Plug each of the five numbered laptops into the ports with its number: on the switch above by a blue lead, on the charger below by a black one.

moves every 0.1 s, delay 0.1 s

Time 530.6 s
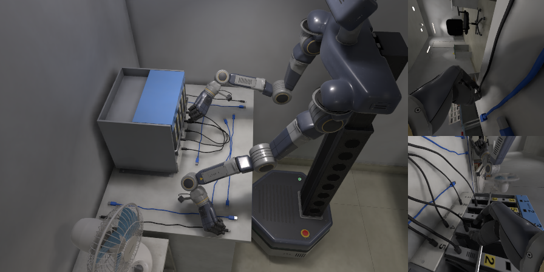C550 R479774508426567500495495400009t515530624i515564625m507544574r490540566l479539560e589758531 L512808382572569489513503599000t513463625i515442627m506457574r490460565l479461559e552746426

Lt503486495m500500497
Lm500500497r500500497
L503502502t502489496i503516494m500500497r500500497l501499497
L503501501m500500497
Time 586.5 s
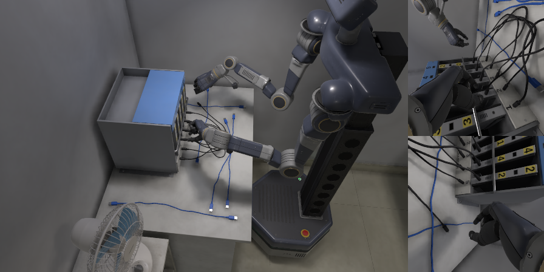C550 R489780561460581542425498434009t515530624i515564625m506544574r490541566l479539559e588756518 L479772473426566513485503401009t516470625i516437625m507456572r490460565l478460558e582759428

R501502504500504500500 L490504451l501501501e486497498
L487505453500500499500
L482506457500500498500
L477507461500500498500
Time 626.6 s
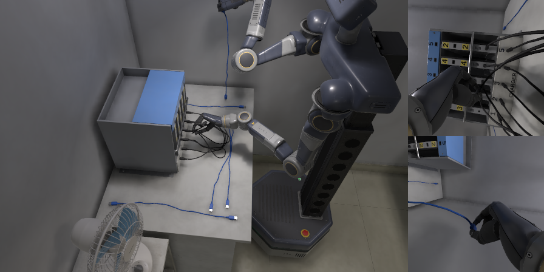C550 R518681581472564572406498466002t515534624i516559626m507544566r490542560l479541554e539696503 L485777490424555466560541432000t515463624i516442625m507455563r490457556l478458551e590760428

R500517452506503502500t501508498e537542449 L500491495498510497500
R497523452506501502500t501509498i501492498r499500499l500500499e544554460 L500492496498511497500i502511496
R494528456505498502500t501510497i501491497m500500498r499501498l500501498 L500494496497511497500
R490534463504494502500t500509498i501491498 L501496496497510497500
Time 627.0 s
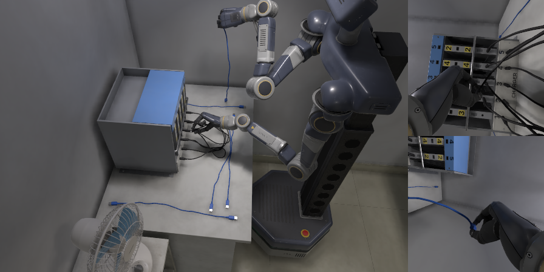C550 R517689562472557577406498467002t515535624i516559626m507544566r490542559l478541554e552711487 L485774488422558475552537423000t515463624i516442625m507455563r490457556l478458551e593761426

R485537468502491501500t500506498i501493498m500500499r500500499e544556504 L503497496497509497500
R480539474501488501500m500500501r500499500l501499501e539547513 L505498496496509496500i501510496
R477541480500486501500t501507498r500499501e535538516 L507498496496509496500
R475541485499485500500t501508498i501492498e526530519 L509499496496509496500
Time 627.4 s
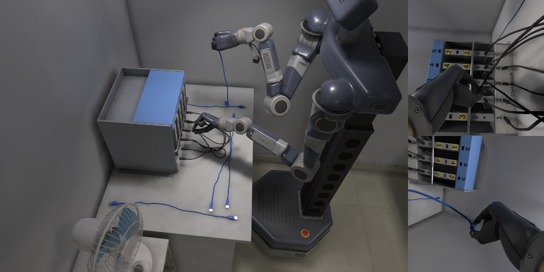C550 R507708548457553573413497451002t514534624i516559626m507544565r490542558l479541553e576739489 L486773486422561484541529413000t515463624i516441625m507455563r490457556l478458551e596760424

R474541488498483499500t501510497i501491497m500500499r500501499l500500499e518524521 L509499495496508496500
R475541491497482499500t502511497i502490497l500501499e512518521 L509498494496508496500
R477540493497482498500t502511496i502488496m500501498r500501498l500501498e507514519 L508497493496509496500
R481539493497482497500t502513496i502488496e504511518 L507497492496509496500
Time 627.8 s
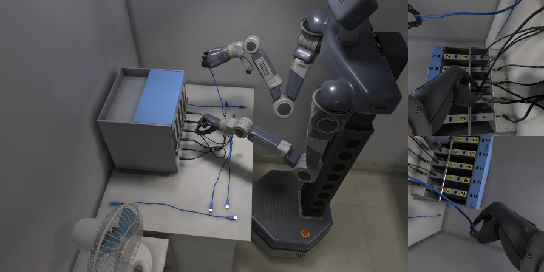C550 R496724543443556560426497432002t514535624i516559626m507544565r490542558l478541552e582747496 L489773484424565490532522408000t515463624i516441625m507455563r490457556l478458551e598760424

R485539492496482497500e503509517 L505496490496509496500
R490539489496482496500m500500499r500501499e505508515 L502497487496510496500
R495539485496482496500t501510497i501489497e506508513 L499498486496510497500
R500539480497482496500t501507498i501493498e510508512 L494499483495511497500
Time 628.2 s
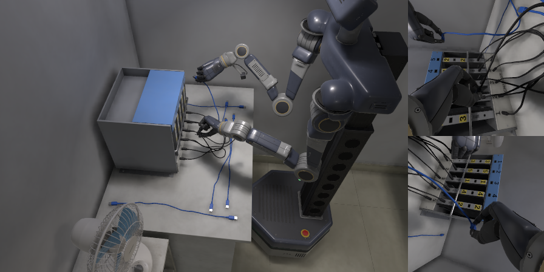C550 R489745536432564536450496413002t514535624i516559626m507545563r490543556l478541551e586752505 L491772479428569497517514403000t515463624i516441625m507455563r490457556l478458551e597760425

R503540477498482496500t501506498i501494498m499499501r500499501l501500501e513508511 L490501481495512496500
R504540473498482496500i501493498m499499502r500499502l501499502e513507510 L486505479495512496500
R504539470498482497500m500499503r500499502e511506508 L483509478496512496500
R501534471498483498500r500499502e504502504 L481512480496511497500
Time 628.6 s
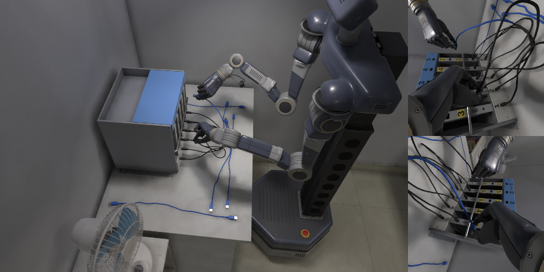C550 R490761526429568518472496404002t515535624i516559626m506544564r490542558l479541552e590755509 L486774471431572504502507400000t515463624i516441625m507455563r490457556l478458551e590760425

R497528475499486498500t501506499l500500501 L481514482496509498500
R494520481500490498500 L485513487497506498500
R494513488500493499500 L490510492498504499500
R497505494499496500500 L496505496
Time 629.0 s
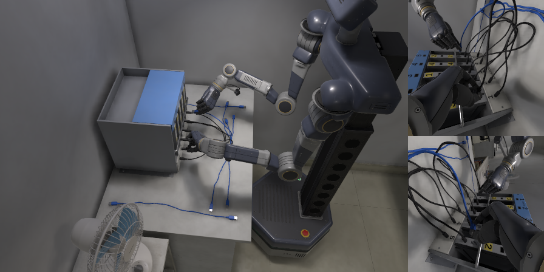C550 R488773515429570503491495401002t515534624i516559626m507544566r490542559l478541554e590755510 L478780465435575509490503401000t515463624i516441625m507455563r490457556l478458551e579758424

L500500499499501500500
R501499500m500500501
hold
hold
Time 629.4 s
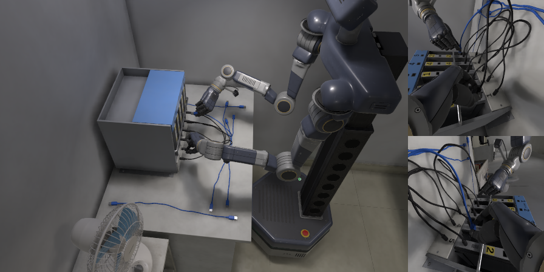C550 R487773514429570501493495400002t515535625i516559626m507544566r490542559l478541554e589755509 L477780464435575509488502401000t515463624i516441625m507455563r490457556l478458551e578758424

hold
hold
hold
hold
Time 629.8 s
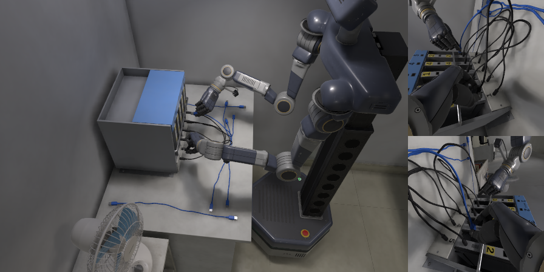C550 R487773514429570501493495400002t515535625i516559626m507544567r490542559l478541554e589755509 L477780464435575509488502401000t515463624i516441625m507455563r490457556l478458551e578758424

hold
hold
hold
hold
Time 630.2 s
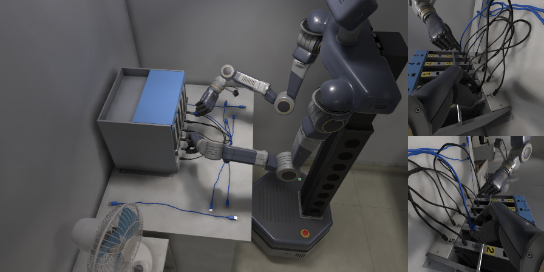C550 R487773514429570501493495400002t515535625i516559626m507544567r490542559l478541554e589755509 L477780464435575509488502401000t515463624i516441625m507455563r490457556l478458551e578758424

hold
hold
hold
hold
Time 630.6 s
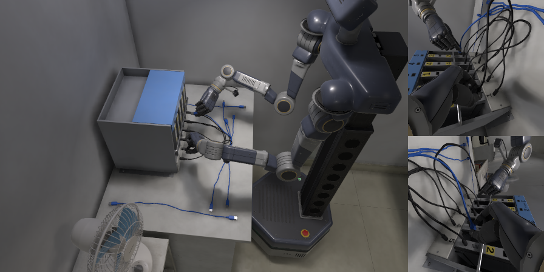C550 R487773514429570501493495400002t515535625i516559626m507544567r490542559l478541554e589755509 L477780464435575509488502401000t515463624i516441625m507455563r490457556l478458551e578758424

L497500501
L494499501500500501500t501486495i502514495
L492498501500500502500t501485494i502515495
L493499501501500502500i503515495
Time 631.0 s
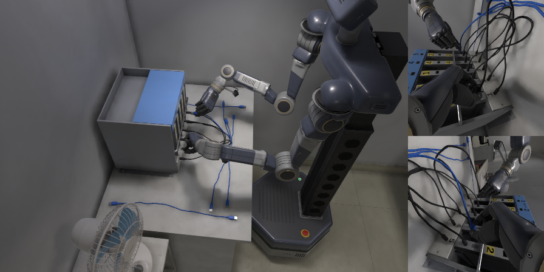C550 R487773514429570501493495400002t515535625i516559626m507544567r490542559l478541554e589755509 L475780464434575509488502401000t515463624i516441625m507455563r490457556l478458551e576758424

L496500500
hold
hold
hold
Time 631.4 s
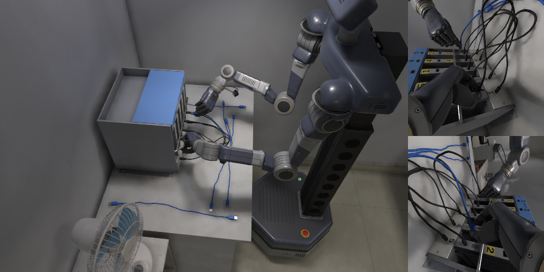C550 R487773514429570501493495400002t515535625i516559626m507544567r490542559l478541554e589755509 L473780464433574510488502401000t515462624i517441625m507455563r490457556l478458551e575757424

Rt499506498
hold
Lt502486495i502516494
hold
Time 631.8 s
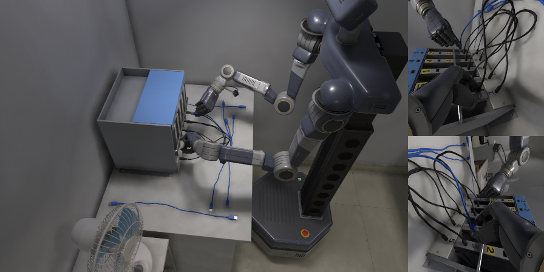C550 R487773514429570501493495400002t514535624i516559626m507544567r490542559l478541554e589755509 L473780464433574510488502401000t515462624i517441625m507455563r490457556l478458551e575757424

hold
L501498501500500501500
L500498501500500502500
L499499501500500502500
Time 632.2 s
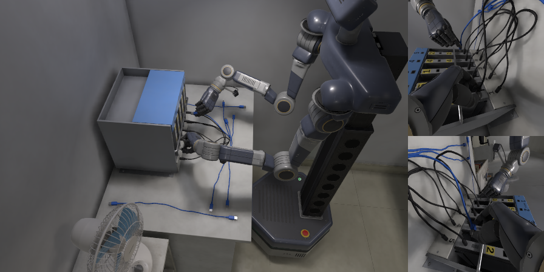C550 R487773514429570501493495400002t514535624i516559626m507544567r490542559l478541554e589755509 L473780464433573510488502401000t515462624i518441625m507455563r490457556l478458551e575757424

L498500501
Rt501506498 L498499501
L498499500
L498499500
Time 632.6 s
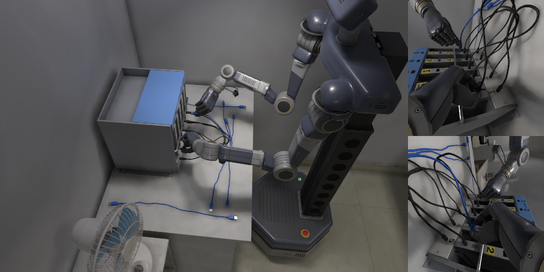C550 R487773514429570501493495400002t514535624i516559626m507544567r490542559l478541554e589755509 L472780465432572510488502401000t516462624i518441625m507455563r490457556l478458551e575757424

L497499500
L497499500500501500500
L496499500500502500500
L496499499500502501500
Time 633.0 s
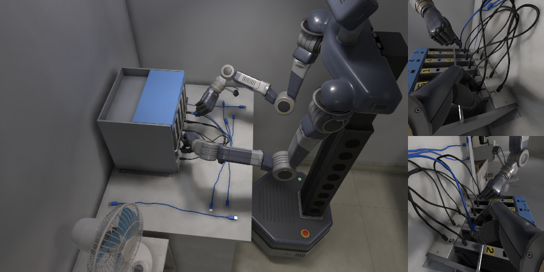C550 R487773514429570501493495400002t514535624i516559626m507544567r490542559l478541554e589755509 L471780465433573511486502401000t517462624i518441625m507455563r490457556l478458551e573757424

L495499499500502501500
hold
hold
hold
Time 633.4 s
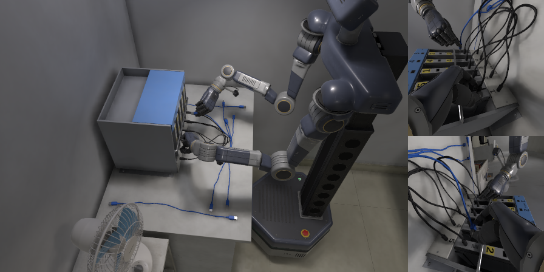C550 R487773514429570501493495400002t514535624i516559626m507544567r490542559l478541554e589755509 L471780465433573513484502401000t518462624i518441625m507455563r490457556l478458551e572756424

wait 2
L502499500500498501500
L506499500500496501500
L507499500
L507500500499499500500
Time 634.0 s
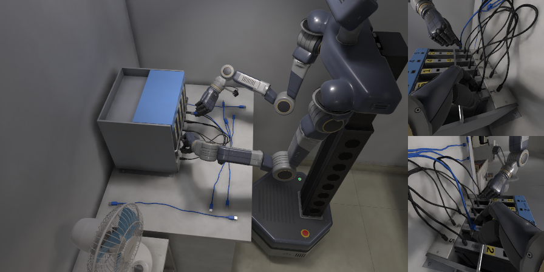C550 R487774514429570501493495400002t514535624i516559626m507544567r490542559l478541554e589755509 L472780465432572511487502401000t517462624i518441625m507455563r490457556l478458551e574757424

L507499500
L506499500
Rt502506499
L502500500t501487495i501517493
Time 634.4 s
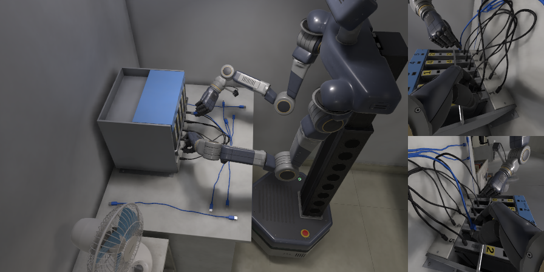C550 R487773514429570501493495400002t514535624i516559626m507544567r490542559l478541554e589755509 L474780465432572509488502401000t517462624i518441625m507455563r490457556l478458551e576758424

hold
L501499500
hold
hold
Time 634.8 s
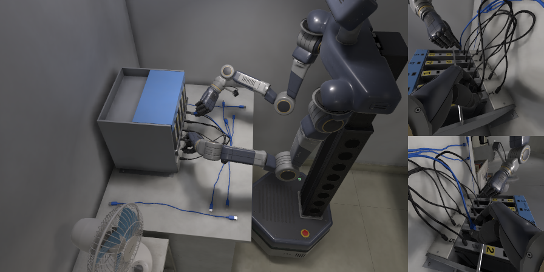C550 R487773514429570501493495400002t515534624i516559626m507544567r490542559l478541554e589755509 L474780464432572509488502401000t517463624i516442625m507455563r490457556l478458551e577758424

hold
L498499501500501500500
L495499501500502499500
L495500501
